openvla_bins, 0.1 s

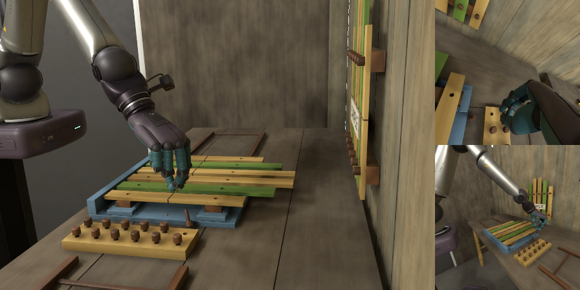R -80 68 729, 6 97 26, 77 12 -63, 0, tips 15 41 124, 24 55 125, 6 52 125, -9 40 64, -21 39 58. Base. Camera 362, -5 -96 -26

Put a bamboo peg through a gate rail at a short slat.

117 126 140 128 126 127 0 128 131 128 128 127 128 128 128 128 128 128 128 128 128 128 128 128 128
